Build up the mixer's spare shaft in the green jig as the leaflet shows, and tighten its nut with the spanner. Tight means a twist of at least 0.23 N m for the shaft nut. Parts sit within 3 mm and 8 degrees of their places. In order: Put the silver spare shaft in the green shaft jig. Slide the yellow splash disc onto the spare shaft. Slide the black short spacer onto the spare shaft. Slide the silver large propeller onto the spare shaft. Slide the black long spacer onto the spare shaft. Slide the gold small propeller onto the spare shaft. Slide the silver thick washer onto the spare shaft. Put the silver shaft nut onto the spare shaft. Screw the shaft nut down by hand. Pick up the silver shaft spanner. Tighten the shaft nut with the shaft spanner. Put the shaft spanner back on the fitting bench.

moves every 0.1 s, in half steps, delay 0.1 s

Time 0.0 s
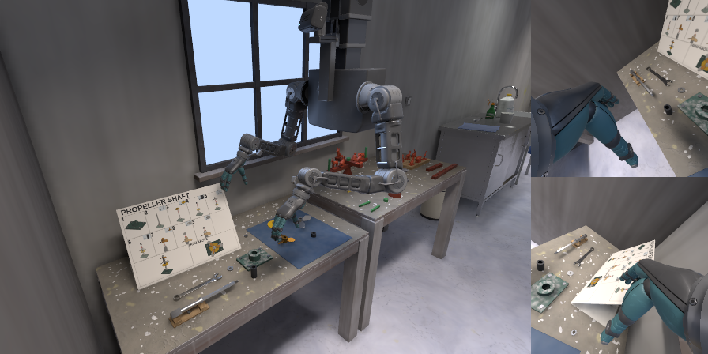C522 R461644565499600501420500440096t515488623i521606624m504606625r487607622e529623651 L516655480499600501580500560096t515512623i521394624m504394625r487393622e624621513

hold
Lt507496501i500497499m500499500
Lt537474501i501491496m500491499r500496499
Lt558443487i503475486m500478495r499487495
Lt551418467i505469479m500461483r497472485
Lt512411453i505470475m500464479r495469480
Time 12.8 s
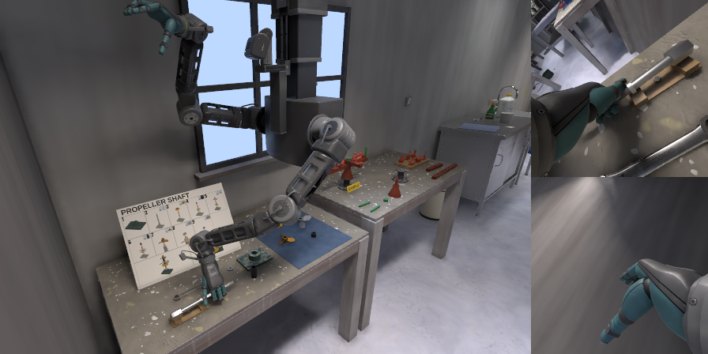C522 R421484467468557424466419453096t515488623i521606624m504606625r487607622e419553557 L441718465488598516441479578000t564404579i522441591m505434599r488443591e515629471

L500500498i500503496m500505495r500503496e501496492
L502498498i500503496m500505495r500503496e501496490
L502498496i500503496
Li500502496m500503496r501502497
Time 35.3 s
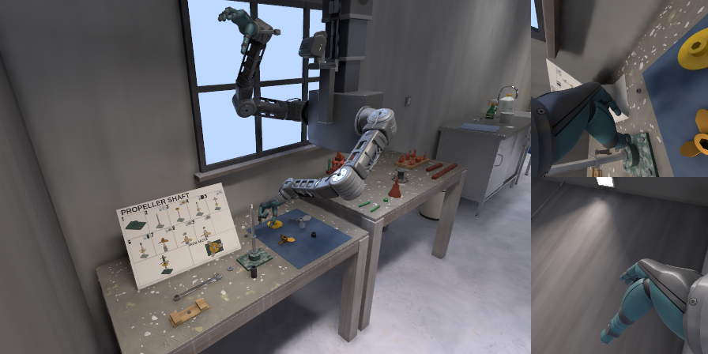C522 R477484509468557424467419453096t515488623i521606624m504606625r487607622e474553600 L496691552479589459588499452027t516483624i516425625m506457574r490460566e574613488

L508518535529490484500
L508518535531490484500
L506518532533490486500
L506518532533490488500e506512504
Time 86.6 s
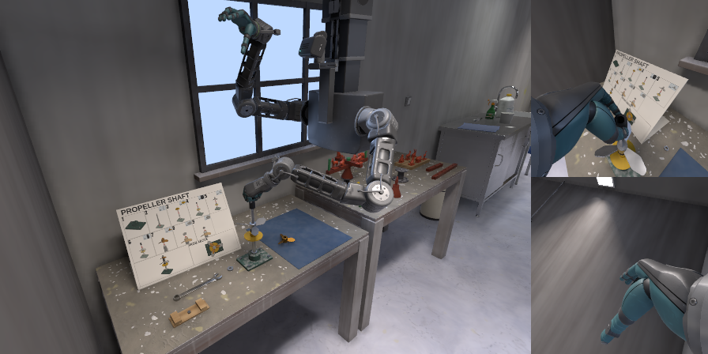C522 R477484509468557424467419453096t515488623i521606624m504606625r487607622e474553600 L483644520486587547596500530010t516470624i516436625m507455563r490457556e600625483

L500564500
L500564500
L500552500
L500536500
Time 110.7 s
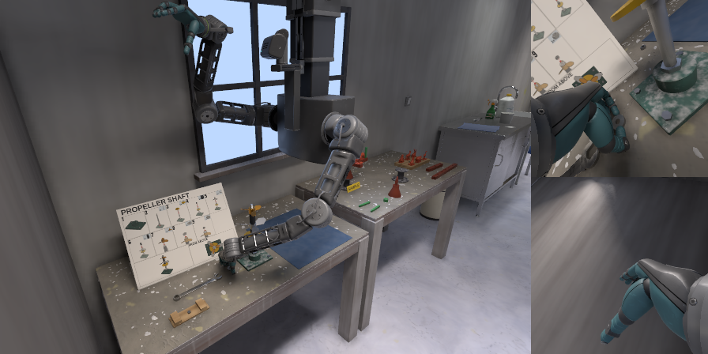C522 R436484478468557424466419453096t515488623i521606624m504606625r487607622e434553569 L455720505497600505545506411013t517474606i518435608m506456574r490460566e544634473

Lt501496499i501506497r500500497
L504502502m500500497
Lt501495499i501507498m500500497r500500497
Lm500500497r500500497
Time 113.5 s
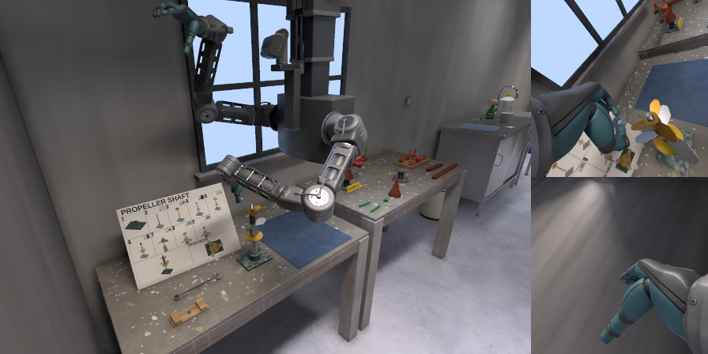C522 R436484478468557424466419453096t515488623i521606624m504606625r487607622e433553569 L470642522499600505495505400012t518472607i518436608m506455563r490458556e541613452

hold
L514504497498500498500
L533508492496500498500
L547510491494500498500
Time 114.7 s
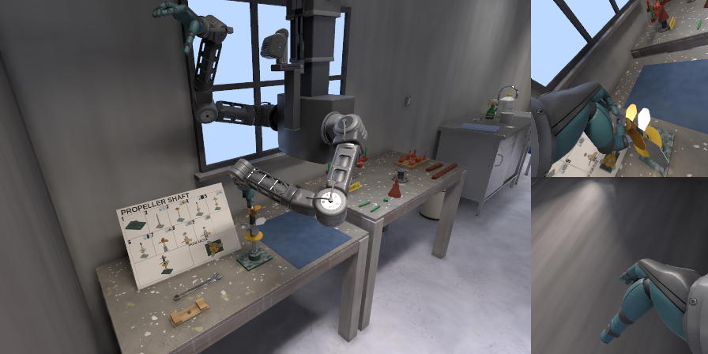C522 R436484478468557424466419453096t515488623i521606624m504606625r487607622e433553569 L482649520502600500495500400012t516472606i517435608m506455563r490457556e550615448

hold
hold
L500506500
L500512500
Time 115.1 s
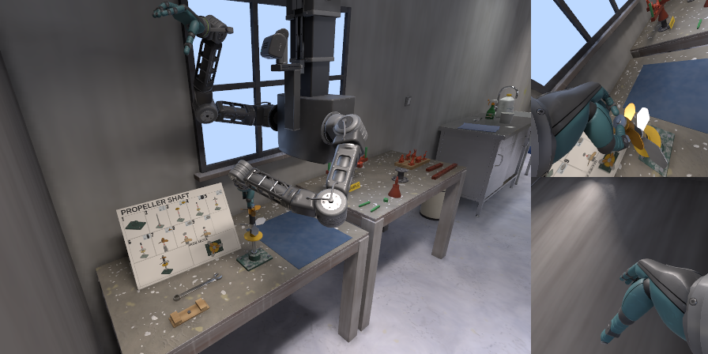C522 R436484478468557424466419453096t515488623i521606624m504606625r487607622e433553569 L482650520502600500495500400012t516472606i517435608m506455563r490457556e551616448

L500514502
L500512502
L500508500
hold
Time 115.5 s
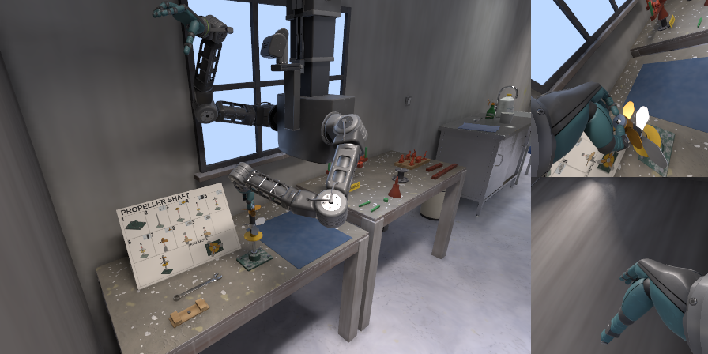C522 R436484478468557424466419453096t515488623i521606624m504606625r487607622e433553569 L482651520501600500495501400012t516472606i518435608m506455563r490457556e551616448

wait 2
L500506500t500498499i501504499
L500504500t500500501i500501500
Lt500502500i500498500
Lt499505501i499496500
Lt499510500i499489500m500501503r500501502
Lm500501506r500502506
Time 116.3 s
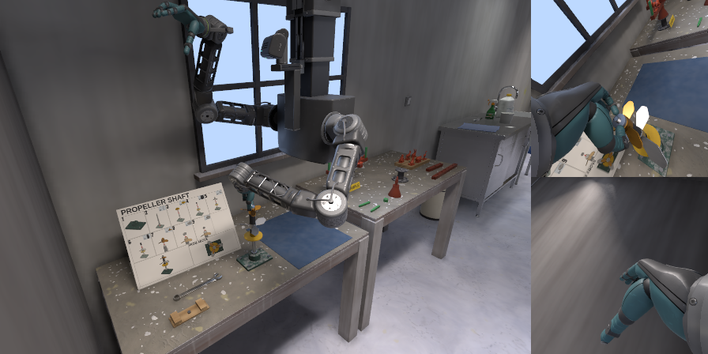C522 R436484478468557424466419453096t515488623i521606624m504606625r487607622e433553569 L482652520502600500495500400016t516475607i517432608m506455563r490457556e551616448

L500490500t500505500i499494500r500503507
L502480502t501501500i500499500m500500506r500502506
L507464517500494500500m500500506r500501504
L511454535500486500500r500500503
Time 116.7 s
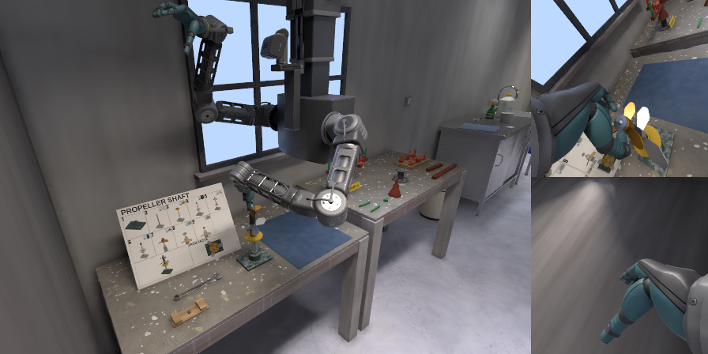C522 R436484478468557424466419453096t515488623i521606624m504606625r487607622e433553569 L482649520502600500496500400026t516481607i516425608m506457570r490460563e550615448

L520466560500474500500m500500503
L527488576502466500500
L528506580502464502500
L525514576502462502500
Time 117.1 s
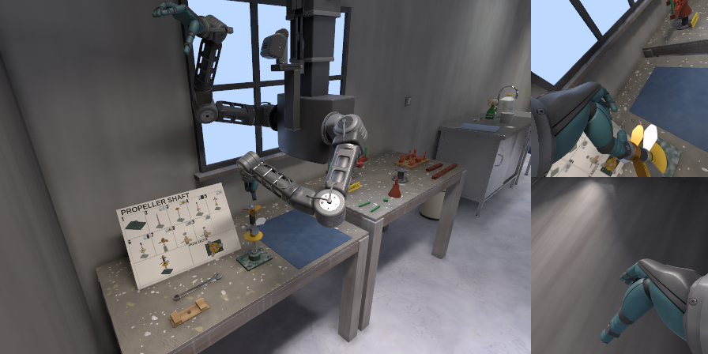C522 R436484478468557424466419453096t515488623i521606624m504606625r487607622e433553569 L487644534502600501516501401026t516481606i517425608m506457574r490460566e550619450

L513524565502462500500
L502538556502462500500
L491556543502462502500
L482568533502464502500
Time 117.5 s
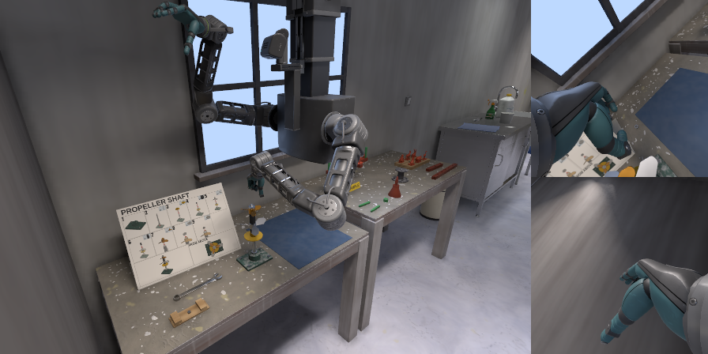C522 R436484478468557424466419453096t515488623i521606624m504606625r487607622e433553569 L489650547500600502543501410026t516481606i517425608m506457574r490460566e552626457

L476578524502464502500
L470582522502462502500
L470584522502462502500
L470584522500462502500
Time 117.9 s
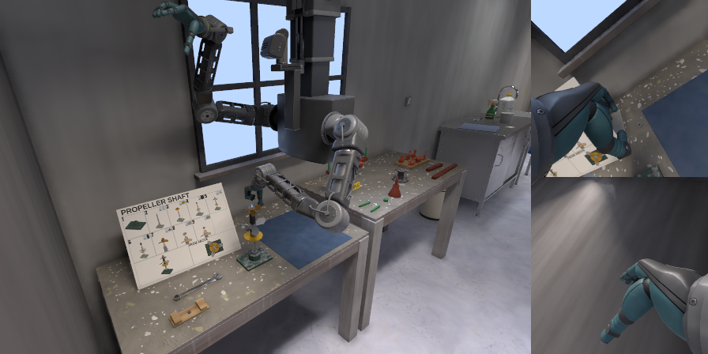C522 R436484478468557424466419453096t515488623i521606624m504606625r487607622e433553569 L483667553499600503566503425026t516481606i517425608m506457574r490460566e557635466

L470586520500462502500
L470584520500462502500
L470584520500464502500
L468584520500464502500
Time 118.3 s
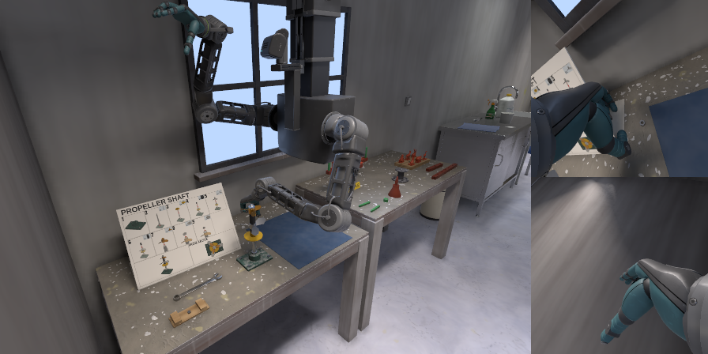C522 R436484478468557424466419453096t515488623i521606624m504606625r487607622e433553569 L477685558497600503584504446026t516481606i517425608m506457574r490460566e562643480

L468586520500462502500e511526571
L470584520500462502500
L475572516500468502500
L481554513498476502500
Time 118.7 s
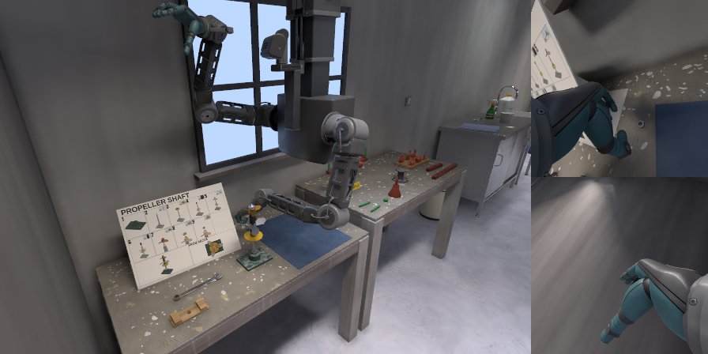C522 R436484478468557424466419453096t515488623i521606624m504606625r487607622e433553569 L470703562496600502596505471026t516481606i517425608m506457574r490460566e564648495

L490530505498486502500
hold
hold
hold
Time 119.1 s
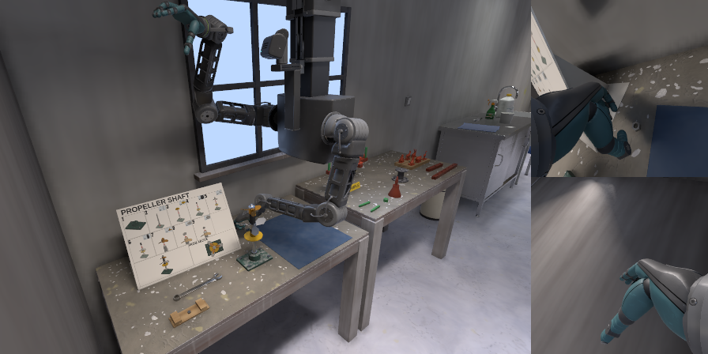C522 R436484478468557424466419453096t515488623i521606624m504606625r487607622e433553569 L468708564495600501598505479026t516481606i517425608m506457574r490460566e564649499

L502514504500504500500t500495500i500505500
L503528510500508500500
L503536512500512500500i500505500
L503538514500512500500i501505500
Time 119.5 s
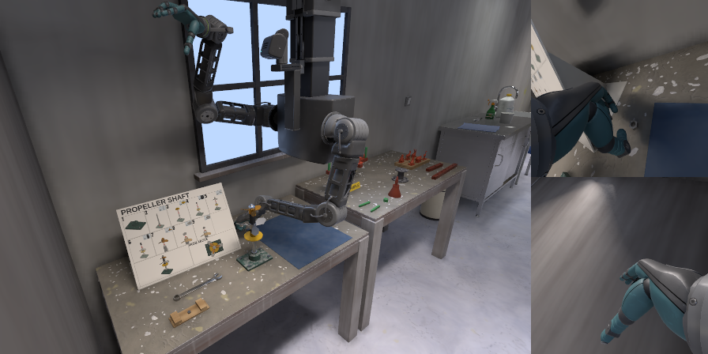C522 R436484478468557424466419453096t515488623i521606624m504606625r487607622e433553569 L469712565495600501597506475020t516477606i517429608m506457574r490460566e563648500

L503538512500510500500
L503532510t501498500
L502524506t501497500
L502516504t500501500i500501500
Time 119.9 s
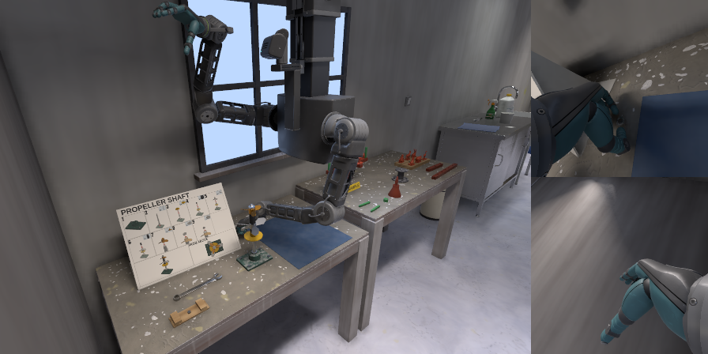C522 R436484478468557424466419453096t515488623i521606624m504606625r487607622e433553569 L469720567495600501595505470016t517475606i518433608m506457574r490460566e561648502

L500508502500502500500t500499499i500503498m500500499r500500499
Lt501497499i501506497m500500497r500500497
Lt501495499
Lt501496500m500500497r500500497
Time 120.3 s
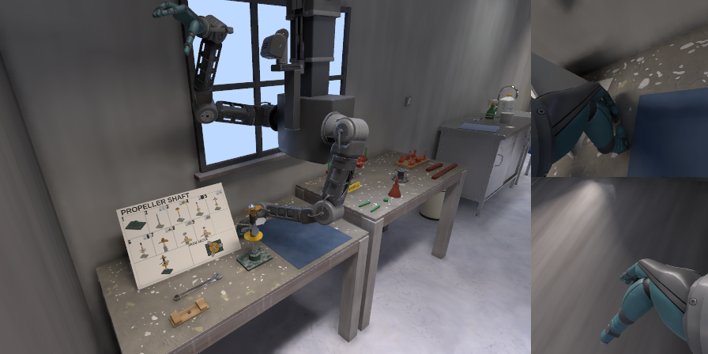C522 R436484478468557424466419453096t515488623i521606624m504606625r487607622e433553569 L469721568495600501595505469011t516473604i518437606m506457572r490460564e561648502

Lt501497502i500502502m500500503r500500503
Li500502503
Lt501497502i500503502
Lt501501501i499500500
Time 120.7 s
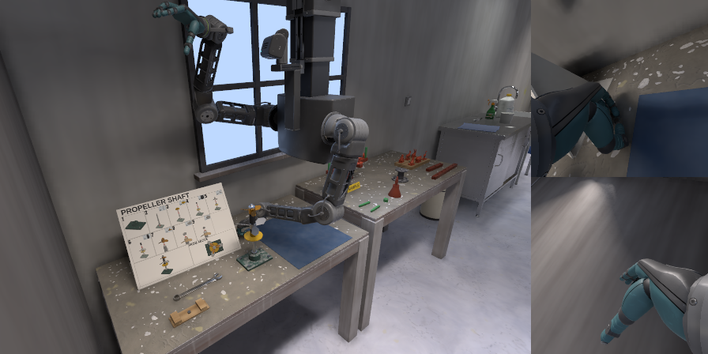C522 R436484478468557424466419453096t515488623i521606624m504606625r487607622e433553569 L469721568495600502595506469006t517469605i518440608m506457574r490460566e561648502

Lt501498500i500502499m500500499r500500499
Lt501495498i501505497m500500497r500500497
Lt501494498i501506497
L502504498i501507497m500500497r500500497
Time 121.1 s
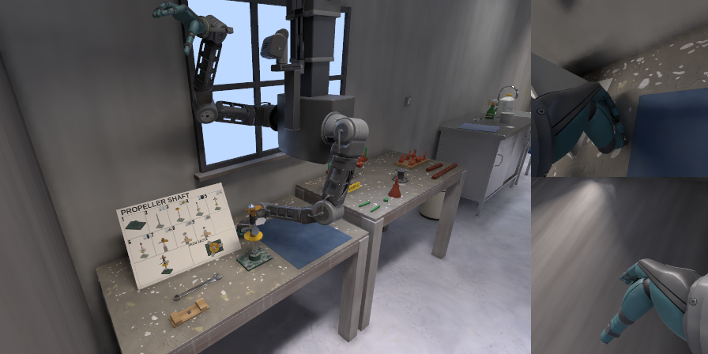C522 R436484478468557424466419453096t515488623i521606624m504606625r487607622e433553569 L469721568495600502595506469005t517468605i518439607m506457572r490460564e561648502

Lt500494498i501509497m500500497r500500497
L500502498m500500497
L500500498i502508496m500500497r500500497
L502498498
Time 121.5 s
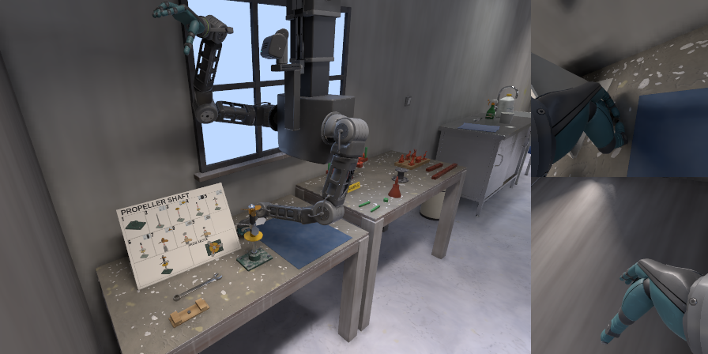C522 R436484478468557424466419453096t515488623i521606624m504606625r487607622e433553569 L469721568495600502595506469005t517468606i518440608m506457569r490460561e561648502

L502492498i502508496m500500497r500499497
L500478498
L498464500m500500497r500499498e497498484
L498442500
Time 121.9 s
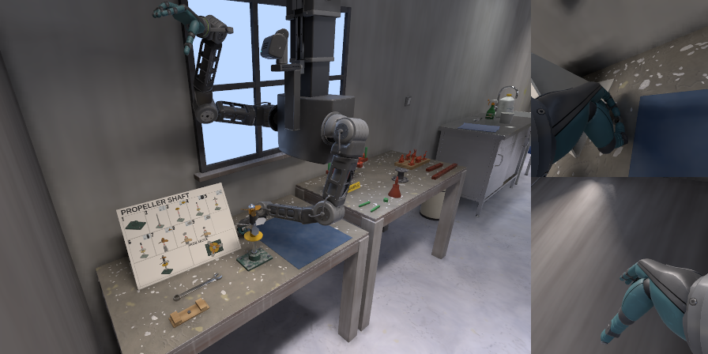C522 R436484478468557424466419453096t515488623i521606624m504606625r487607622e433553569 L470717568495600501595505469004t517467606i519440608m506457566r490459558e561648500

L498422498t501494497m500499498r500499498
L500410498
L500402500
L500400500e489496487
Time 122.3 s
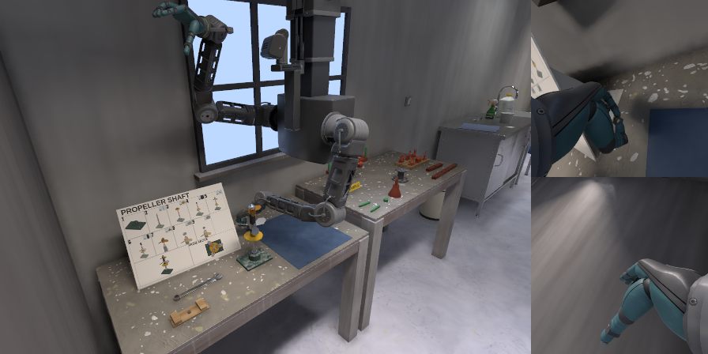C522 R436484478468557424466419453096t515488623i521606624m504606625r487607622e433553569 L469700567495600501595506469005t517467606i519440608m506456563r490458556e562648496

L500400500e483494489
L500400500e480494495
L500398500e478494500
L498400500e474494504
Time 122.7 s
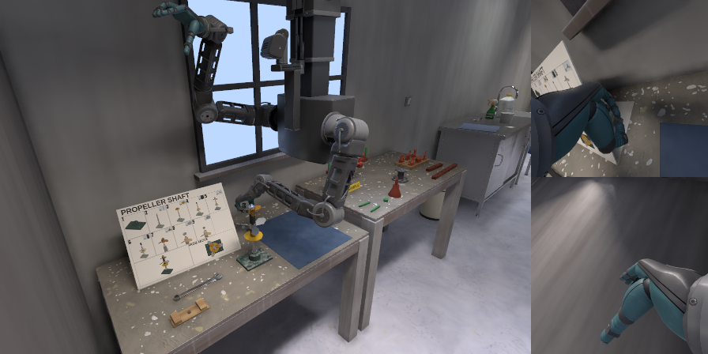C522 R436484478468557424466419453096t515488623i521606624m504606625r487607622e433553569 L470678568495600501595506469005t517467606i519440608m506456563r490458556e558647495

L498400500e469492508
L500400498e465490509
L501400492500498500500e463488507
L504406476
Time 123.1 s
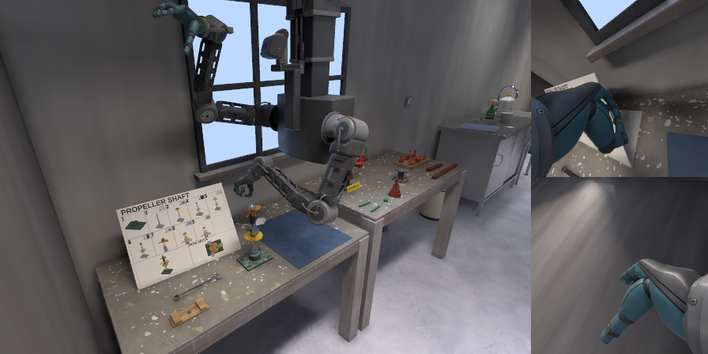C522 R436484478468557424466419453096t515488623i521606624m504606625r487607622e433553569 L470656567495600501595506469005t517467606i519440608m506456563r490458556e551644496

L505414458
L511432435
L512452419
L515474407
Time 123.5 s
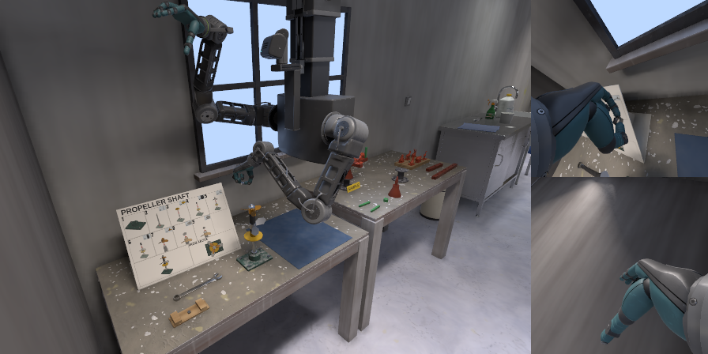C522 R436484478468557424466419453096t515488623i521606624m504606625r487607622e433553569 L471639556494600502595506469005t517467606i519440608m506456563r490458556e549643491

L515488403
L515496401e540488423
L515500401
L513500399
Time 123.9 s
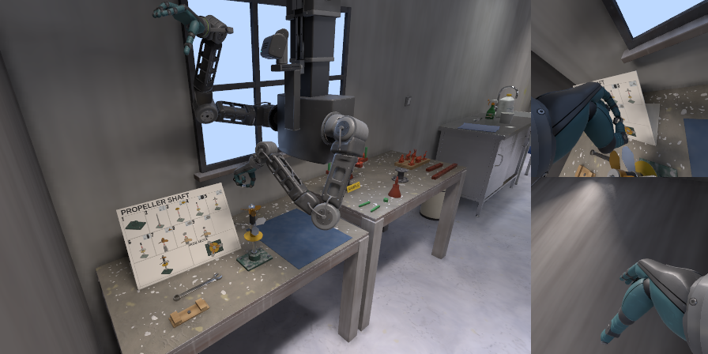C522 R436484478468557424466419453096t515488623i521606624m504606625r487607622e433553569 L475637532494600502595506470005t517467606i519440608m506456563r490458556e558641476

L515502401
L515506403
L515514409
L510532439498500500500
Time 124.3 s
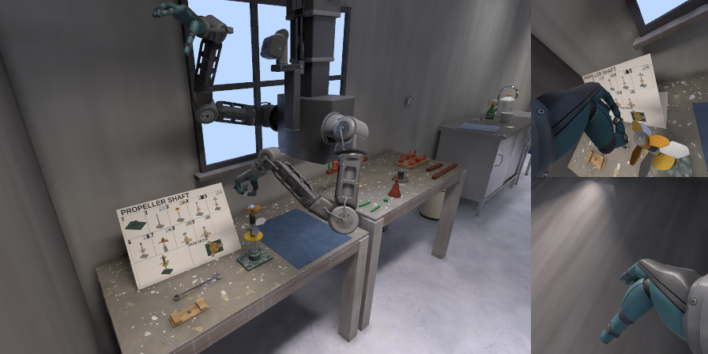C522 R436484478468557424466419453096t515488623i521606624m504606625r487607622e434553569 L478638514494600502595506470005t517467606i519440608m506456563r490458556e571637464

L504544470
L501532490
hold
hold
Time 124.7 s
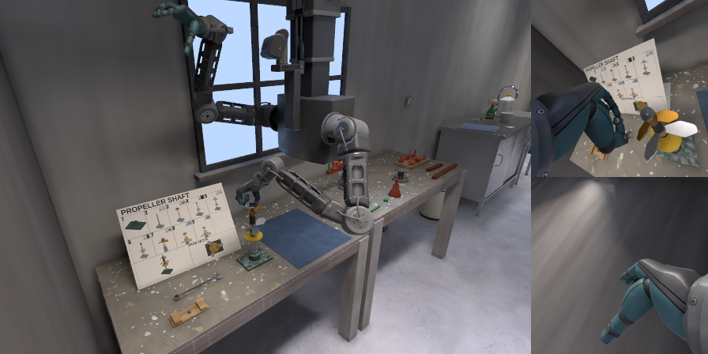C522 R436484478468557424466419453096t515488623i521606624m504606625r487607622e434553569 L479644507495600501595505470005t517467606i519440608m506456563r490458556e577637463

hold
hold
hold
L505502518500500498500
L511504539498500496500
